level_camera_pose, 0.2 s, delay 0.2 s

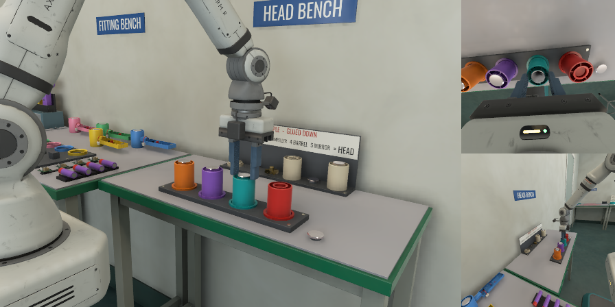R 34 227 752, 0 100 0, 79 0 -61, 42. Camera 315, 0 24 97, 100 -2 0
R509557438500600500579500439042

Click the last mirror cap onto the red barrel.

R513552434500600500579500439045
